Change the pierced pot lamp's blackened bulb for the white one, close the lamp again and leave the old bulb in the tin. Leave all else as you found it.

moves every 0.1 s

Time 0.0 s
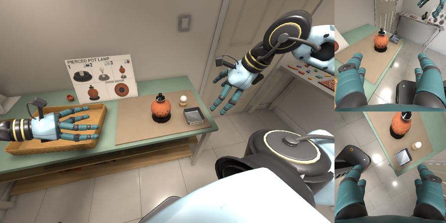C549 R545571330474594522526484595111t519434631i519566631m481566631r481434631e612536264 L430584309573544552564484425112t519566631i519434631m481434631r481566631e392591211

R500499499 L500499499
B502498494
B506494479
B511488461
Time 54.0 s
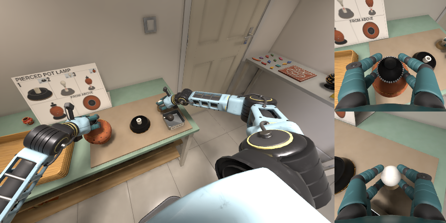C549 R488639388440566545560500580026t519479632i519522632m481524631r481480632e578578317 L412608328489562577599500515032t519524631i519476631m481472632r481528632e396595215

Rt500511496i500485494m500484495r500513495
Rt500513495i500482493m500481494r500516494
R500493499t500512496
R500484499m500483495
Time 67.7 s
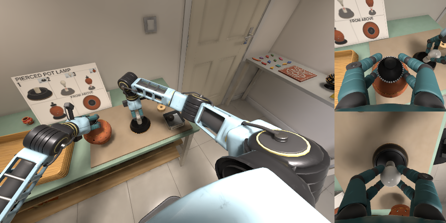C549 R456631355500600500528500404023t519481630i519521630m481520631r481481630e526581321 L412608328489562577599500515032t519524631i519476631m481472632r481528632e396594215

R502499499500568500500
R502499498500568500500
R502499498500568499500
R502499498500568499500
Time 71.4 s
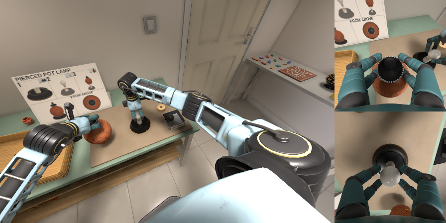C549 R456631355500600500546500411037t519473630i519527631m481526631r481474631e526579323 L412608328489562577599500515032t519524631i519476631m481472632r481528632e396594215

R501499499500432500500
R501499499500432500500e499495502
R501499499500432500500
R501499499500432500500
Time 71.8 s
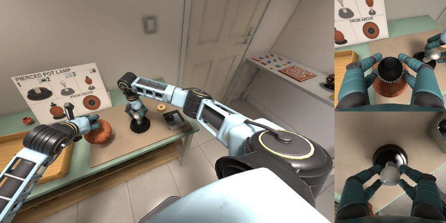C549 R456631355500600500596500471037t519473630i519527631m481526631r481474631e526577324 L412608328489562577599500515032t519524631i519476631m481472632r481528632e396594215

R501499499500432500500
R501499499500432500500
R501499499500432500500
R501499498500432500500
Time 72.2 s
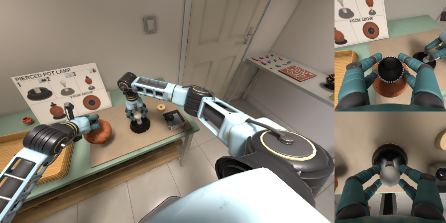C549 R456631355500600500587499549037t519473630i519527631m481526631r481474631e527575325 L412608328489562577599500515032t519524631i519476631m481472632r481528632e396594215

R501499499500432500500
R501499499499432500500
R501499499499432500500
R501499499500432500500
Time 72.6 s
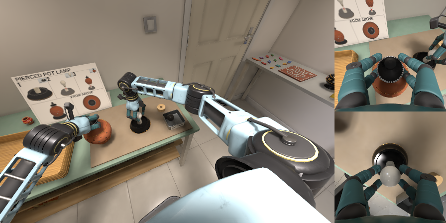C549 R456631355500600500526500597037t519473630i519527631m481526631r481474631e527573326 L412608328489562577599500515032t519524631i519476631m481472632r481528632e396594215

R501499499500432500500e499498500
R502499499500432500500
R501499499499432500500
R501499499500432500500
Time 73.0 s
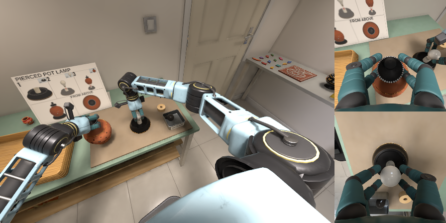C549 R456631355500600500449500586037t519473630i519527631m481526631r481474631e528571326 L412607328489562577599500515032t519524631i519476631m481472632r481528632e396594215

R501499499500444500500
R501499499500466500500
R501499499500485500500
hold
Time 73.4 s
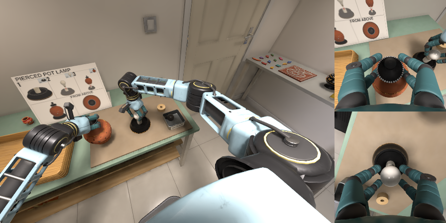C549 R456631355500600500414500551037t519473630i519527631m481526631r481474631e528570326 L412607328489562577599500515032t519524631i519476631m481472632r481528632e396594215

hold
hold
Rt500504500i500496500m500496500r500504500
hold
Rm500496500r500504500
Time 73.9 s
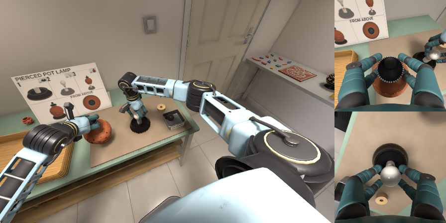C549 R456631355500600500414500550032t519476630i519525631m481524631r481476631e528570326 L412607328489562577599500515032t519524631i519476631m481472632r481528632e396594215

Rt500504500i500496500m500496500r500504500
Ri500501500m500496500r500504500
Rt500499500m500501500r500504500
Rt500502500i500494499m500494499r500505499
Rt500509498i500484496m500485495r500513496
R501499498500504500500t500511497i500482495m500482494r500516494
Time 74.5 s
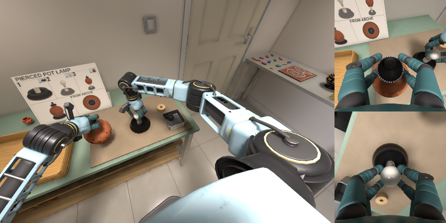C549 R456631355500600500414500551027t519479631i519522631m481520631r481480631e528570326 L412607328489562577599500515032t519524631i519476631m481472632r481528632e396594215

R501499498500522500500r500516494
R501499498500543500500
R501499498500559500500t499509497i500484494m500484494r500516494
R501499498500566500500t499511496i500481493m500482493r500518493
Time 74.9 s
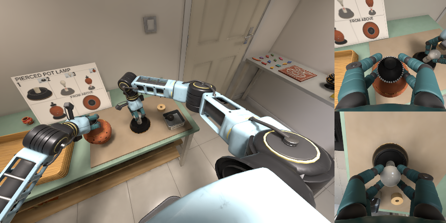C549 R456631355500600500448500585025t519480630i519522630m481520631r481481630e528571326 L412607328489562577599500515032t519524631i519476631m481472632r481528632e396594215

R501499499500568500500t499512496i500479492m500480492r500520492
R501499499500568500500t500513495i500478491m500478491r500522490
R501499499501568500500e497508496
R501499499501568500500
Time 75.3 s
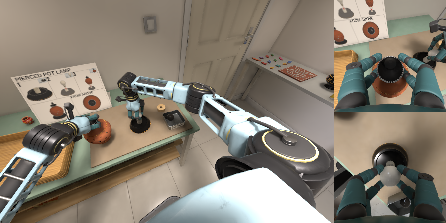C549 R456631355500600500524500597024t519480630i519521630m481519630r481481630e527573326 L412607328489562577599500515032t519524631i519476631m481472632r481528632e396594215

R501499499500568500500t499513495
R501499499500568501500
R501499499500568500500
R501499499500568500500
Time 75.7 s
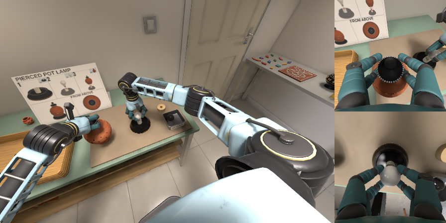C549 R456631355500600500587500550024t519480630i519521630m481519630r481481630e527575325 L412608328489562577599500515032t519524631i519476631m481472632r481528632e396594215

R501499500500568500500
R501499500501568500500
R502499500501568500500
R502499500501568500500e496508495
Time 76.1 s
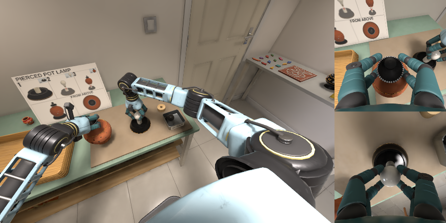C549 R456631355500600500596500473024t519480630i519521630m481519630r481481630e527577324 L412608328489562577599500515032t519524631i519476631m481472632r481528632e396595215

R502499500500568500500
R502499499500568500500
R502499499500568500500
R502499499500568500500
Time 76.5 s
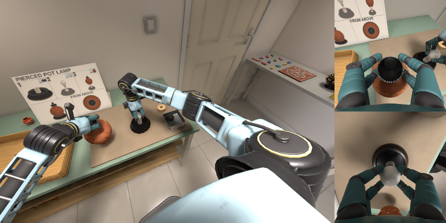C549 R456632355500600500548500412024t519480630i519521630m481519630r481481630e526580322 L412608328489562577599500515032t519524631i519476631m481472632r481528632e397595215

R502499499500568500500
R502499499500568500500
R502499499500568500500
R502499499500567500500e494509494
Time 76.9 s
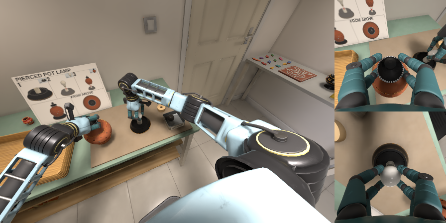C549 R456632355500600500470499404024t519480630i519521630m481519630r481482630e525582321 L412608328489562577599500515032t519524631i519476631m481472632r481528632e396595215

R502499498500567500500
R502499498500568500500
R502499498500568500500
R502499498500568500500
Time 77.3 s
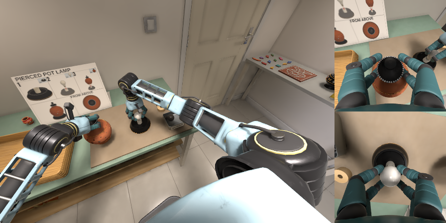C549 R456632355500600500411499454024t519480630i519521630m481519630r481482630e524585319 L412608328489562577599500515032t519524631i519476631m481472632r481528632e396594215

R502499498500568500500
R502499498500564500500
R501499498500546500500
hold
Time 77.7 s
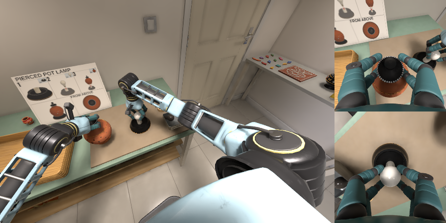C549 R456632355500600500402500519024t519480630i519521630m481519630r481482630e523587317 L412608328489562577599500515032t519524631i519476631m481472632r481528632e396594215

hold
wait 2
Rt499510497i500483494m500484494r500516494
Rt500503499i500494498m500494498r500506498
Rt500499500i500501500m500501500r500499500
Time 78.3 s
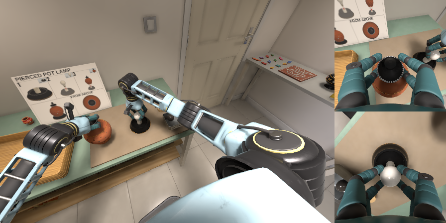C549 R456632355499600500403500522027t519479630i519522630m481520631r481480630e523587317 L412608328489562577599500515032t519524631i519476631m481472632r481528632e396594215

Rt500497500i500503500m500503500r500497500
Rt500497500i500503500m500503500r500497500
hold
Rt500498500i500502500m500502500r500498500
Rt500499500i500499500
R501499499500497500500i500499500m500501500
R501499499500478500500t500501500
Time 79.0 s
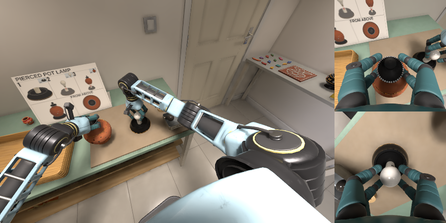C549 R456632355500600500402500522033t519476630i519525630m481524631r481477631e522587317 L412608328489562577599500515032t519524631i519476631m481472632r481528632e396594215

R501499499500457500500e500495503
R501499499500441500500
R501499499500434500500t500499500i500501500m500501500r500498500
R501499499500432500500m500502500
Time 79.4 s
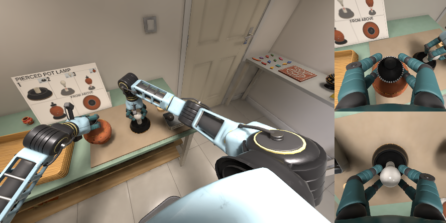C549 R456632355500600500406500465031t519476630i519524630m481524631r481476631e523585318 L412608328489562577599500515032t519524631i519476631m481472632r481528632e396594215

R502499499500432500500
R501499499500432500500t499498500r500498500
R501499499500433500500t499498501i500501501
R501499499500433500500
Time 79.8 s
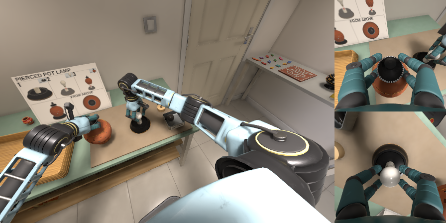C549 R456632355500600500460500408035t519474630i519525630m481526631r481474631e525582321 L412608328489562577599500515032t519524631i519476631m481472632r481528632e396594215

R501499499500432500500
R501499499500432500500e500494503
R501499499500432500500
R501499499500433500500
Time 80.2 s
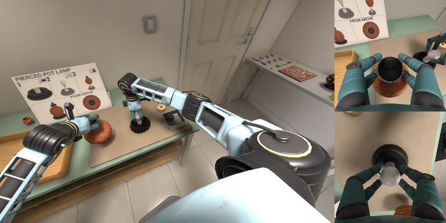C549 R456632355501600500538500408036t518473631i519526631m481526631r481474631e526580322 L412607328489562577599500515032t519524631i519476631m481472632r481528632e396594215

R501499499500432500500
R501499499500432500500
R501499499500432500500
R501498499500433501500
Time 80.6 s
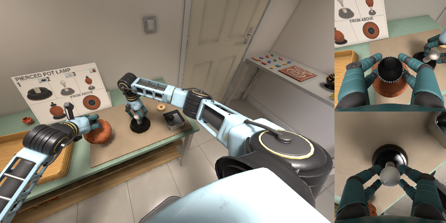C549 R456631355501600500593499463036t518473631i519526631m481526631r481474631e526577324 L412607328489562577599500515032t519524631i519476631m481472632r481528632e396594215

R501499499500433501500
R502499499500432500500
R501499499500432500500
R501499498500432500500e499498500
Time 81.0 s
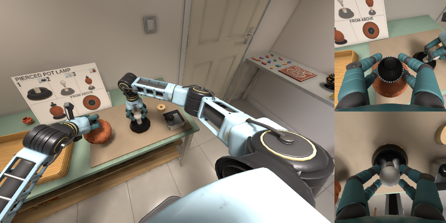C549 R456631355500600500592500540036t518473631i519526631m481526631r481474631e527575325 L412607328489562577599500515032t519524631i519476631m481472632r481528632e396594215

R501499499500432500500
R501499499500432500500
R501499499500432500500
R501499499500433500500
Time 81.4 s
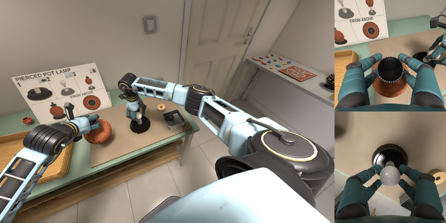C549 R456632355500600500535500594036t518473631i519526631m481526631r481474631e527574325 L412608328489562577599500515032t519524631i519476631m481472632r481528632e396595215

R501499499500433500500
R501499499500433500500
R501499499500432500500
R501499499499432500500
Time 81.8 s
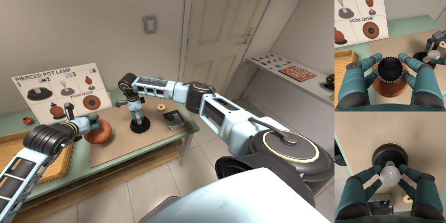C549 R456632355500600500458499591036t518473631i519526631m481526631r481474631e528572326 L412608328489562577599500515032t519524631i519476631m481472632r481528632e396594215

R501499499500436500500
R501499499500454500500
hold
hold
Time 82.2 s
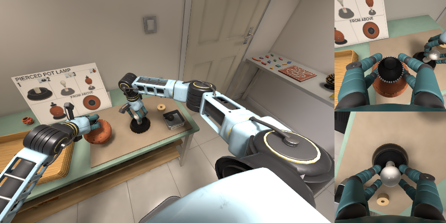C549 R456632355500600500414500552036t518473631i519526631m481526631r481474631e528570326 L412608328489562577599500515032t519524631i519476631m481472632r481528632e396594215

hold
hold
R501499498500500500500t500505500i500495500m500496500r500504500
hold
Rt500505500i500495500m500496500
